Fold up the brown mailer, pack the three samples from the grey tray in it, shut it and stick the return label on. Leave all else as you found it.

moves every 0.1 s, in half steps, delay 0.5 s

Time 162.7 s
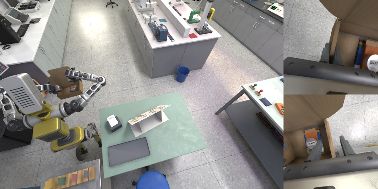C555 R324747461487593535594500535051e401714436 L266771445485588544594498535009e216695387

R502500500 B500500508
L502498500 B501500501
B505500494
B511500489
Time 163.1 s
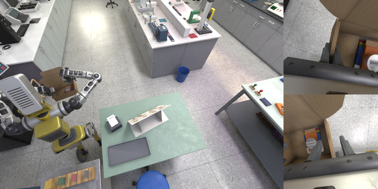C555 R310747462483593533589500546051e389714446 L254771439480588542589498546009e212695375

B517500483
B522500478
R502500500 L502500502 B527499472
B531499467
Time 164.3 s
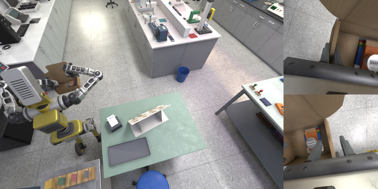C555 R316747480487593535594500534051e392714454 L257771465486588545594498534009e207696407

R502500500 B566496431
B569496428
B571495426
B573495424
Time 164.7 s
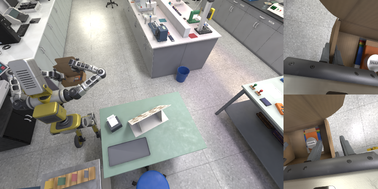C555 R328747498493593537598500518051e399714460 L268771493493588547598498518009e209696444

B574495423
B575494422
B575494422
R502500500500502500500 B575494422
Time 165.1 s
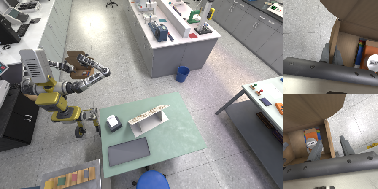C555 R347747518501593537600500498051e409714465 L287771524503588547600498497009e219696489

B575495422
B574495422
B573495423
B572495425
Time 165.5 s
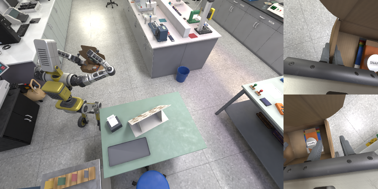C555 R373747534509593536597500475051e421714469 L316771554514588545597498474009e242696535

B571495427
B568496430
B566496432
B563496435
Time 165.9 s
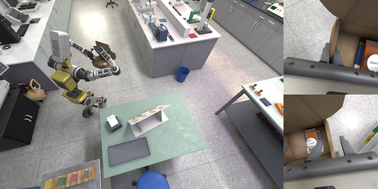C555 R402747544518593533588500452051e434714470 L351771577524588540588498453009e275696575

B560497438
B556497442
R498500500 B552497445
B548498450
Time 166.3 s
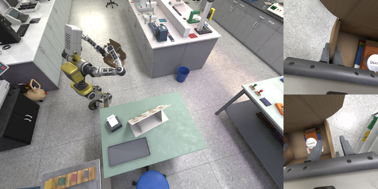C555 R431747547524593528575500434051e446714468 L389771590532588534576498434009e314696605

B544499454
B539499459
B534499464
B530499469
